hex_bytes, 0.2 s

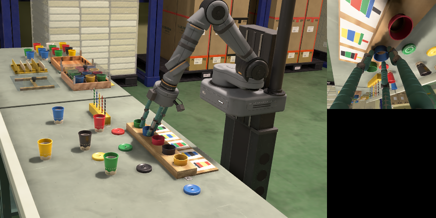R -20 650 1559, -32 94 14, 9 17 -98, 49. Base. Camera 706, 2 34 94, 100 -6 0

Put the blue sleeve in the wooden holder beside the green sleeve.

80F80B82A7E780880D7FF800800800
